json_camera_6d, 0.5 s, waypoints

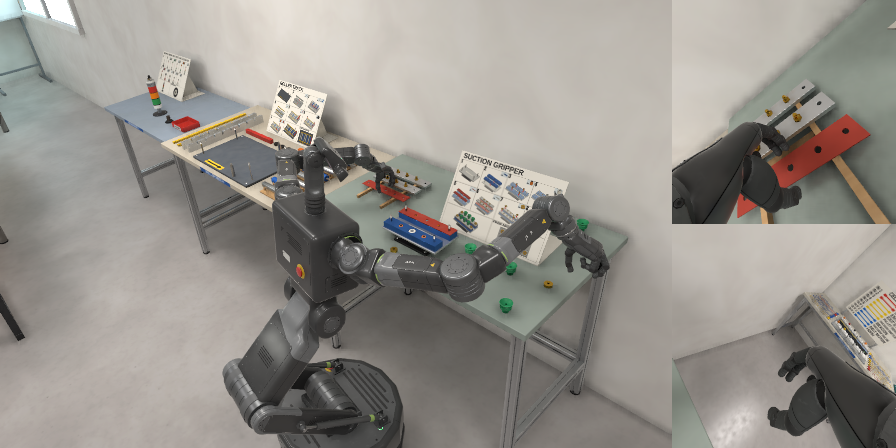R 681 127 1477, 10 83 55, 92 13 -36, 46, tips 15 16 124, 23 77 125, 6 78 126, -10 40 66, -22 39 60. L 214 -161 2336, 11 83 55, -74 44 -51, 53, tips 15 -13 124, 24 -81 125, 6 -81 126, -10 -40 66, -22 -39 60. Base. Camera 2066, -11 -83 -55
{"right": {"position": [0.681, 0.127, 1.477], "rotation": [0.369, -0.546, 0.752, 0.924, 0.127, -0.360], "gripper": 0.046, "thumb": [0.015, 0.016, 0.124], "index": [0.023, 0.077, 0.125], "middle": [0.006, 0.078, 0.126], "ring": [-0.010, 0.040, 0.066], "little": [-0.022, 0.039, 0.060]}, "left": {"position": [0.214, -0.161, 2.336], "rotation": [0.659, 0.360, -0.660, -0.745, 0.435, -0.506], "gripper": 0.053, "thumb": [0.015, -0.013, 0.124], "index": [0.024, -0.081, 0.125], "middle": [0.006, -0.081, 0.126], "ring": [-0.010, -0.040, 0.066], "little": [-0.022, -0.039, 0.060]}, "base": [0.000, 0.000, 0.000]}

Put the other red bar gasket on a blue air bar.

{"right": {"position": [0.681, 0.127, 1.477], "rotation": [0.369, -0.546, 0.752, 0.924, 0.127, -0.361], "gripper": 0.046, "thumb": [0.015, 0.016, 0.124], "index": [0.023, 0.077, 0.125], "middle": [0.006, 0.078, 0.126], "ring": [-0.010, 0.040, 0.065], "little": [-0.021, 0.039, 0.060]}, "left": {"position": [0.215, -0.152, 2.342], "rotation": [0.659, 0.359, -0.661, -0.744, 0.436, -0.506], "gripper": 0.053, "thumb": [0.015, -0.012, 0.124], "index": [0.024, -0.081, 0.125], "middle": [0.006, -0.081, 0.125], "ring": [-0.010, -0.040, 0.066], "little": [-0.022, -0.039, 0.059]}, "base": [0.000, 0.000, 0.000]}
